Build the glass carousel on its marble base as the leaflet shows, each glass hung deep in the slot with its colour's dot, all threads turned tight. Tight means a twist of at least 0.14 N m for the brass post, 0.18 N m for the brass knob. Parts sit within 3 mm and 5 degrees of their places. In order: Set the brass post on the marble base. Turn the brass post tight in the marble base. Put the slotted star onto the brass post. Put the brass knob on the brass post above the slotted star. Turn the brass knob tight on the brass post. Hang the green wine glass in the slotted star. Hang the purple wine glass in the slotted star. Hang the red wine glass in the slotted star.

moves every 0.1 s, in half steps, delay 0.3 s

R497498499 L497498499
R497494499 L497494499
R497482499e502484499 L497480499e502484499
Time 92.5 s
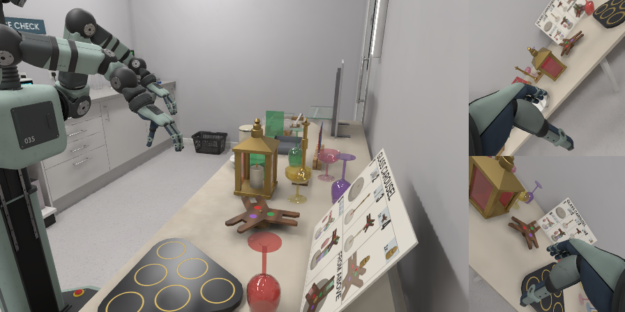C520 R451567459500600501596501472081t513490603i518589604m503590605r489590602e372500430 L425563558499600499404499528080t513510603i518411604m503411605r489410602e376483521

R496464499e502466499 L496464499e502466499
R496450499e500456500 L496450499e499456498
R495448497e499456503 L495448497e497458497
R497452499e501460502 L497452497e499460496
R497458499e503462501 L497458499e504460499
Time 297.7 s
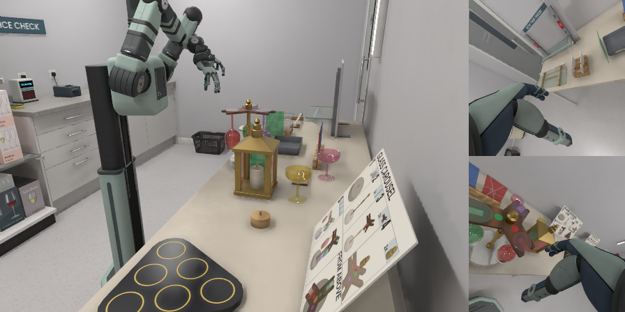C520 R474545580500600500559500419078t513494604i520585605m506585605r492534555e429464554 L470541717500600500410500456078t512506604i520415605m506415605r492466555e449468651

hold
hold
hold
hold
hold
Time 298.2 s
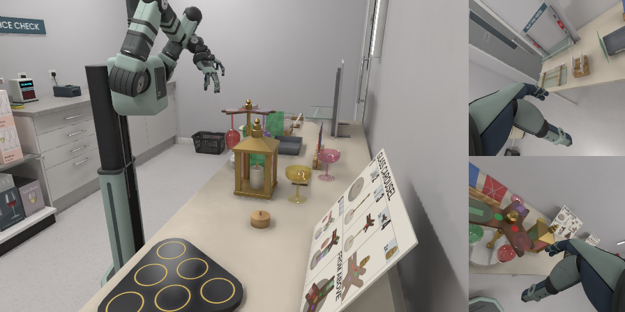C520 R474544580500600500559500419078t513494604i520585605m506585605r492534555e429464554 L470541717500600500410500456078t512506604i520415605m506415605r492466555e449468651

hold
hold
hold
hold
hold
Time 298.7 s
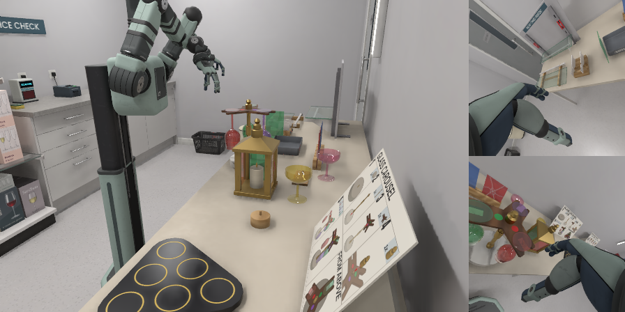C520 R474544580500600500559500419078t513494604i520585605m506585605r492534555e429464554 L470541717500600500410500456078t512506604i520415605m506415605r492466555e449468651

done
